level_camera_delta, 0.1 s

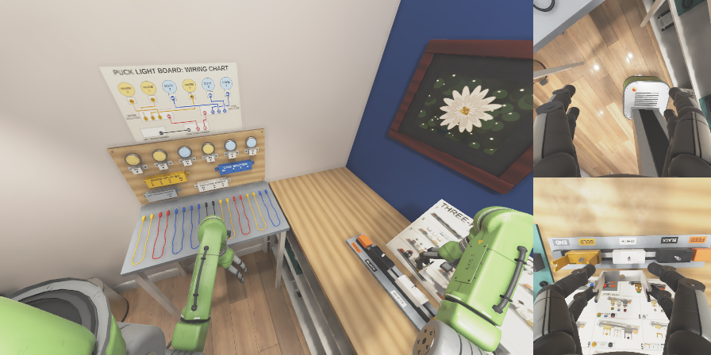R 528 578 238, 1 100 -1, -36 1 93, 73, tips 18 -45 146, 18 44 147, -18 46 147, -18 -46 147. L -161 700 315, 0 100 0, 98 0 -22, 126, tips 18 74 147, 18 -74 147, -18 -74 147, -18 74 147. Base. Camera 777, 0 62 79, 100 0 0

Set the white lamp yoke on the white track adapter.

R483528509501500501501t500499500i500500500m500479498r500522498 L500500500 B500500500
